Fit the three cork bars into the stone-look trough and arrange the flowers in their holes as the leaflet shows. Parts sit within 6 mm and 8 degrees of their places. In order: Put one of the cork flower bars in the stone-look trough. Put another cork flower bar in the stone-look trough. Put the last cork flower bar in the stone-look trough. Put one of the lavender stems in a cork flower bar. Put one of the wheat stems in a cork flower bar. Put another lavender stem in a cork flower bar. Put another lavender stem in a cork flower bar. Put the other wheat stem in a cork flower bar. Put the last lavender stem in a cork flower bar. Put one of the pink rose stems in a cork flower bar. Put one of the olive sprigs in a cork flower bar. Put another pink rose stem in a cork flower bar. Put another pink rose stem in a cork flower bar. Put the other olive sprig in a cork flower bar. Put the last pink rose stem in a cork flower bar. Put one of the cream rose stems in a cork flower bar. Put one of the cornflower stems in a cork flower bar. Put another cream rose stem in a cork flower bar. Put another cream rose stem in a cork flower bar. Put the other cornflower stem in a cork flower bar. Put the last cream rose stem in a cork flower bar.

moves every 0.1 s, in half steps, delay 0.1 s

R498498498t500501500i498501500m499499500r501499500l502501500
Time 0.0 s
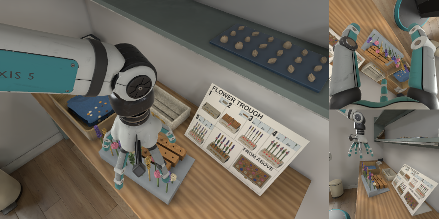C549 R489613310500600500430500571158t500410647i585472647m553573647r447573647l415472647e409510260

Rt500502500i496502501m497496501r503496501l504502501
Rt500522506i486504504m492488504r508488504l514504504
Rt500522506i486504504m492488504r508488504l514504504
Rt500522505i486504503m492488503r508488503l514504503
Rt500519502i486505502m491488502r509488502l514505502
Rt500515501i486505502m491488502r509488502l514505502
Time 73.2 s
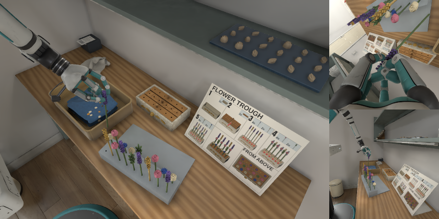C549 R449630377574566483524497597019t500491646i490503616m512518646r488518646l520507591e396503333

R587486553503484492500
R590488549503484490500
R590490547502484488500
R590492547502484488500
R590496547499484490500
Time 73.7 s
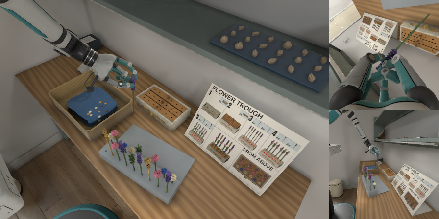C549 R475627393580560495510495599019t500491646i490503616m512518646r488518646l520507591e406507336

R591500545499484492500
R593502544501484492500
R593502544501482492500
R593504544501482492500
R593508544501484492500
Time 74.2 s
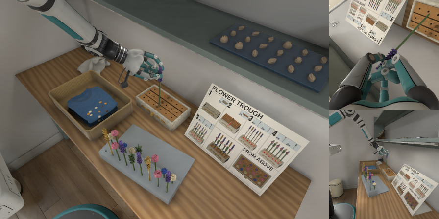C549 R501627407584554507495495600019t500491646i490503616m512518646r488518646l520507591e417516340

R591512543501482494500
R589514541501482496500
R576518533500484500500
R559520527501488504500
R532524515501492504500
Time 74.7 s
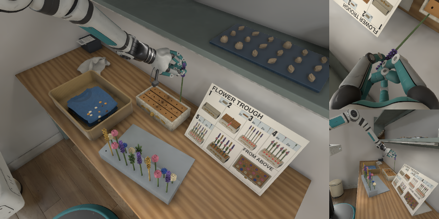C549 R524631418584552519480496598019t500491646i490503616m512518646r488518646l520507591e430527344

R511528506
R502530498
R500526498
R499516496
R499504496
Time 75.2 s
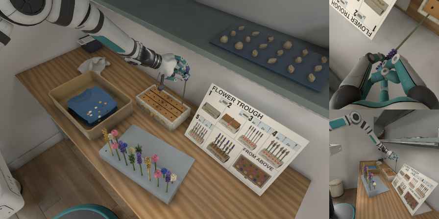C549 R527638420582553521478495597019t500491646i490503616m512518646r488518646l520507591e434534346

hold
hold
hold
R501502492
R502506486
R500510486
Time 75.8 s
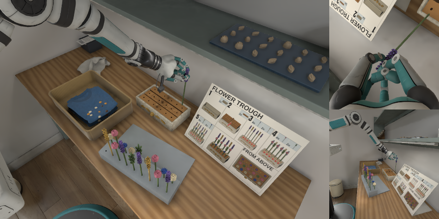C549 R527639419582553521478495597019t500491646i490503616m512518646r488518646l520507591e434534346

R499510490
R499508494
R501506496
R500506498
R500506498
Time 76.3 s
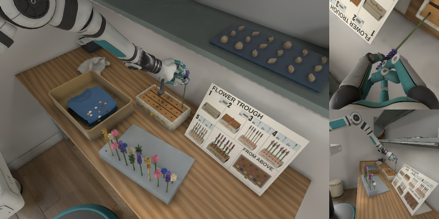C549 R527642418582553521478495597019t500491646i490503616m512518646r488518646l520507591e435536346

R500504498
R499502496
R499500496
hold
hold
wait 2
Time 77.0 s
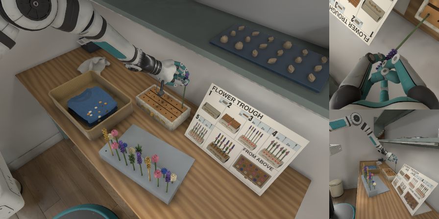C549 R527644418582553521478495597019t500491646i490503616m512518646r488518646l520507591e435537346

R500502500
R499506504498500500500
R499512504496500499500
R498516502
R498518502498500500500
R498520500
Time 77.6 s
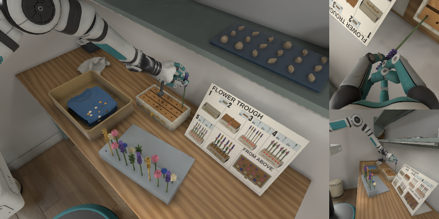C549 R527646419582553520478497597019t500491646i490503616m512518646r488518646l520507591e436540348

R500520498
R501518496
R501516496
R501510496
R501506496
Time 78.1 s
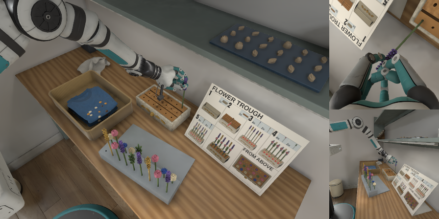C549 R527652420582553520478498598019t500491646i490503616m512518646r488518646l520507591e436544350

hold
R498500498
hold
hold
R501498496
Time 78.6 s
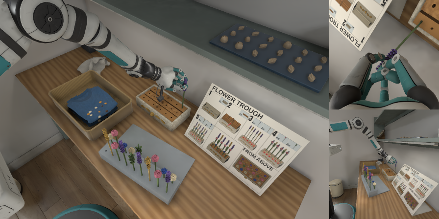C549 R527654420582553520478498598019t500491646i490503616m512518646r488518646l520507591e437545350

hold
hold
R501498496
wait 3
Rt500495501m502502500r498502500
hold
Rt500495501r498502500
Rt500495501m502502500r498502500
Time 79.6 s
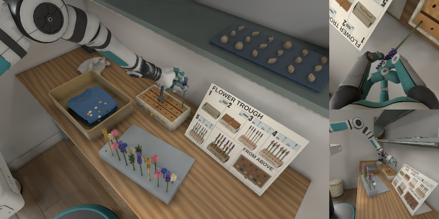C549 R527654420582553520478498598025t500486647i490503616m514520646r487520646l520507591e437545350

Rt500495501m502503500r498502500
Rt500495501m503503501r497503501
Rt500495501m503504501r497503501
Rt500495500r497503501
Rt500495500
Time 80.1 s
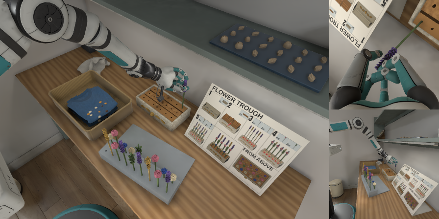C549 R527654420582553520478498598038t500478649i490503616m517524646r483523646l520507591e437545350

hold
Rt500500499
hold
R497496495t500502498
R483496492
R465496487
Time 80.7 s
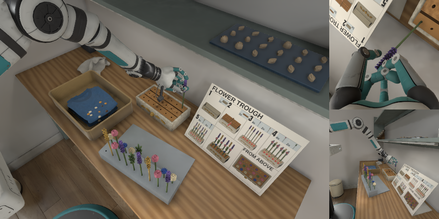C549 R526654419582553520478498597040t500477647i490503616m518525646r482524647l520507591e436544350

R456494486
R450494483
R439496475500504500500
R426496465500508500500
R413498455498512500500
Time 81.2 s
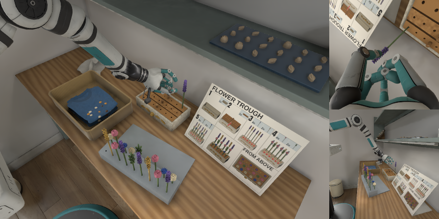C549 R512653415583553518480498598040t500478646i490503616m518525646r482524647l520507591e431538350

R406498448498514500500
R405498446498516500500
R405500444498516500500
R405500442500518500500
R408500440500518500500
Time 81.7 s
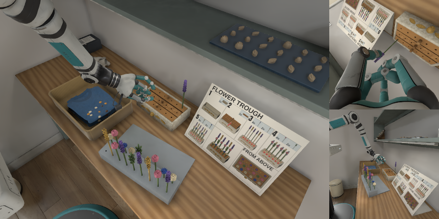C549 R483653399585553505494499600040t500478646i490503616m518525646r482524647l520507591e415529352

R410500439498518500500
R410500437498520500500
R410502437498520500500
R410502437498520500500
R410502435498520498500
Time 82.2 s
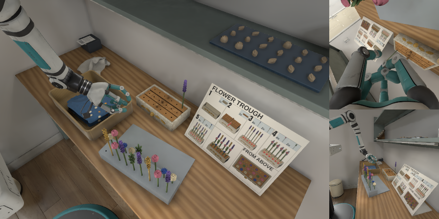C549 R458653382585552490512500599040t500478646i490503616m518525646r482524647l520507591e400525353

R413502433500520498500
R417504430500520500500
R421504428500520500500
R437506430498520498500
R460508438498518498500
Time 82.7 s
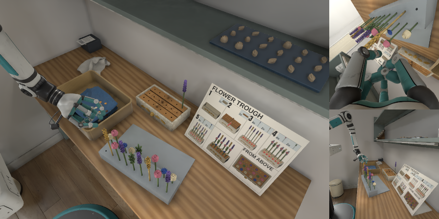C549 R436654363583550475529500596040t500478646i490503616m518525646r482524647l520507591e386524353

R491508452500512500500
R515508468
R527508478
R529506484500502500500
R517502492
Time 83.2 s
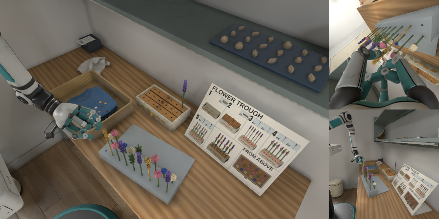C549 R439657355581550470534500594040t500478646i490503616m518525646r482524647l520507591e388525354

hold
R500498498
hold
hold
R509498495
R519498493
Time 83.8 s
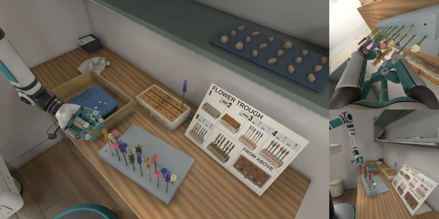C549 R440657354581550470534500594040t500478646i490503616m518525646r482524647l520507591e389525354

R524498489
R524498489
R522498489
R520498491
R515498492
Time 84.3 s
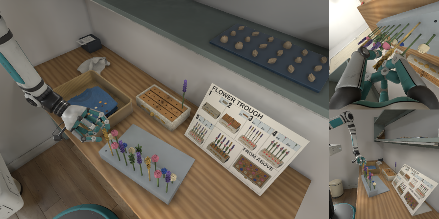C549 R446657352581550470535500594040t500478646i490503616m518525646r482524647l520507591e394525354

R511498493
hold
hold
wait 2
Rt500503501m499498500r502498500
Rt500504500
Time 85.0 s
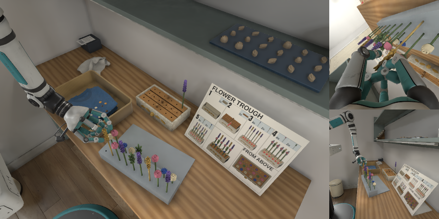C549 R448657352581550470535500594040t500478646i490503616m518525646r482524647l520507591e396525354

Rt500505500m498497500r503497499
Rt500505499m498497499r503496499
Rt500505499m498497499
Rt500505499m498497499r502497499
Rt500505499m498497499r502496499
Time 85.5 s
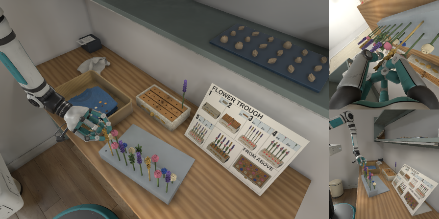C549 R448657352581550470535500594026t500486646i490503616m515521646r486520646l520507591e396525354

Rt500505499m498497499r502496499
Rt500505499m498497500r502497499
Rt500506498m498497499r503497498
Rm498497499
Rt500507497m497496499r503497499
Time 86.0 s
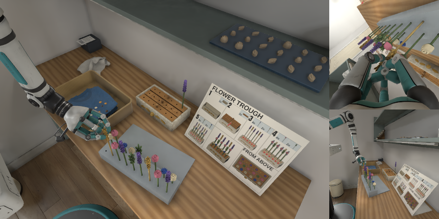C549 R448657352581550470535500594018t500491646i490503616m513517645r488517645l520507591e396525354

Rt500508496
Rm498497499r502496499
hold
hold
hold
R499498496
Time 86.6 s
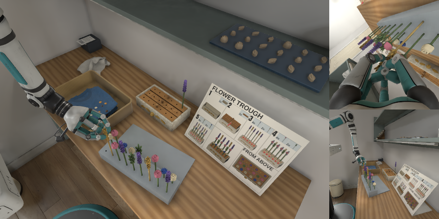C549 R448657352581550470535500594017t500492646i490503616m512517646r489517645l520507591e396525354

R497492493
R499478494
R501464494
R501454494
R498452498
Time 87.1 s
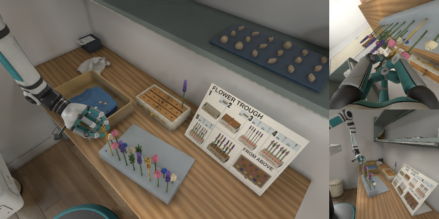C549 R448650351581550470534500594017t500492646i490503616m512518646r488517646l520507591e395518349

R498452498500500502500
R498448502
R492436513501500508500
R488424527502498514500
R494416542500496514500
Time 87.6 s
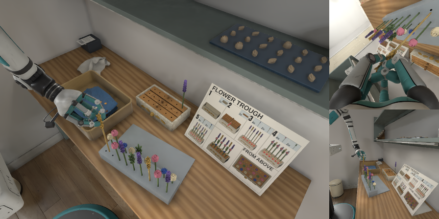C549 R446636354579554471534501594017t500492646i490503616m512518646r488517646l520507591e394508339

R505416553500494514500
R521430564503492510500
R538446570503488505500
R556462575506486499500
R566476574507486495500
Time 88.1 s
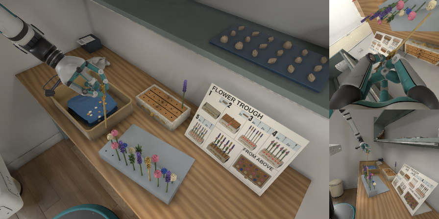C549 R453616374576562480524501597017t500492646i490503616m512518646r488517646l520507591e396498323

R573490571507486493500
R575498567507484491500
R577504566505484491500
R578508564503484490500
R578514562503482490500
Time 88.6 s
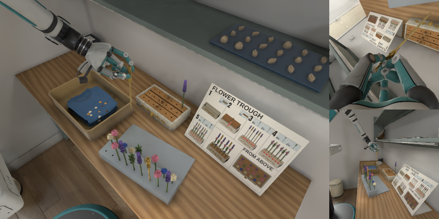C549 R475616394582557493511496599017t500492646i490503616m512518646r488517646l520507591e405504332

R580518562505482493500
R580522560505482493500
R581526558503482492500
R579528556503484494500
R579530556503484494500
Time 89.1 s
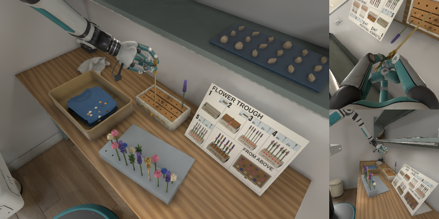C549 R495621410585552506496494600017t500492646i490503616m512518646r488517646l520507591e414513340

R579534556503484496500
R577536551502486498500
R569534542500488500500
R554532532500492502500
R532532517
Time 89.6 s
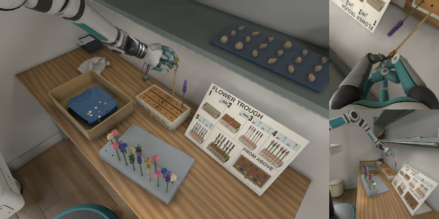C549 R517631425585551517485494599017t500493646i490503616m512518646r488517646l520507591e427531348

R512534504500498502500
R502532498
R500526498
R499516496
R499504496
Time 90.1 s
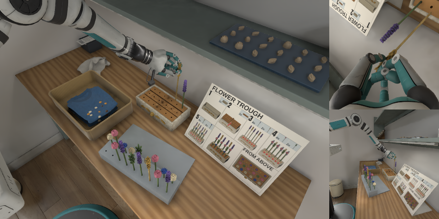C549 R519638426584551517484494598017t500493646i490503616m512518646r488517646l520507591e429537350

hold
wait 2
R501500492
R502502486
R503504482
R500506484
